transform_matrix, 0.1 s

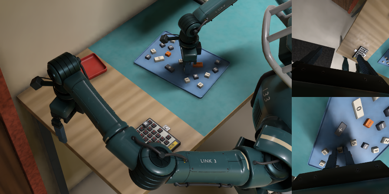R 462 -207 24, 0 0 -100, 54 -84 0, 23. L 536 339 307, 0 0 -100, 0 -100 0, 110. Base. Camera 0 896 1340, 31 -54 -78, -88 -48 -2
right matrix: 0.839 0.545 -0.001 0.462 0.545 -0.839 -0.002 -0.207 -0.001 0.001 -1.000 0.024; gripper: 0.023
left matrix: 1.000 0.002 0.000 0.536 0.002 -1.000 0.000 0.339 0.000 0.000 -1.000 0.307; gripper: 0.110
base: 0.000 0.000 0.000

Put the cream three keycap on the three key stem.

right matrix: 0.838 0.545 0.000 0.462 0.545 -0.838 -0.001 -0.207 -0.001 0.001 -1.000 0.017
left matrix: 1.000 0.002 0.000 0.536 0.002 -1.000 0.000 0.339 0.000 0.000 -1.000 0.306
